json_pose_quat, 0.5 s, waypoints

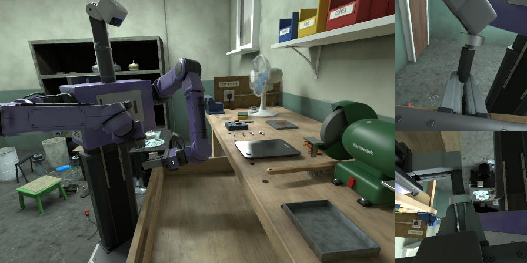R 305 -51 242, -46 60 -65, -66 -72 -20, 17. L 319 -42 157, -71 -68 -18, -68 73 -4, 10. Camera 933 -440 501, -63 72 -30, 76 65 -4
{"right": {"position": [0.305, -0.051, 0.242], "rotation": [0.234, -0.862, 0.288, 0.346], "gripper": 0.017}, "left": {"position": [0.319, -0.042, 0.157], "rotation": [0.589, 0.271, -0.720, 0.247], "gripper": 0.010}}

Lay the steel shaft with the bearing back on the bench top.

{"right": {"position": [0.306, -0.049, 0.227], "rotation": [0.230, -0.866, 0.291, 0.336]}, "left": {"position": [0.317, -0.045, 0.167], "rotation": [0.598, 0.265, -0.713, 0.253], "gripper": 0.000}}
